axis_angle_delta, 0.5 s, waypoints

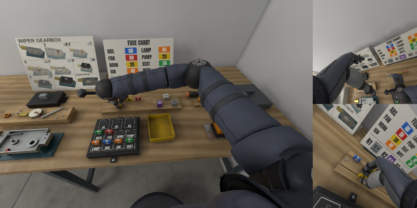R 593 10 39, 0 0 -100, 97 -25 0, 5, tips 15 35 125, 24 56 126, 6 56 126, -10 40 66, -21 39 59. L 587 59 523, 0 0 -100, -100 0 0, 96, tips 15 12 123, 21 -106 124, 4 -106 125, -13 -107 122, -28 -104 102. Base. Head -20 47. Camera 125 -27 507, 64 -23 -73, -34 -94 0

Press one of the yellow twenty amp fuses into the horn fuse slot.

right position: -0.2 0.1 2.1; gripper: 0.0; thumb: 0.2 2.0 -0.7; index: -0.2 -0.9 -0.4; middle: -0.1 -0.9 -0.4; ring: 0.0 0.0 -0.5; little: 0.1 0.1 -0.4
left position: 0.0 0.0 0.0
base: 0.0 0.0 0.0
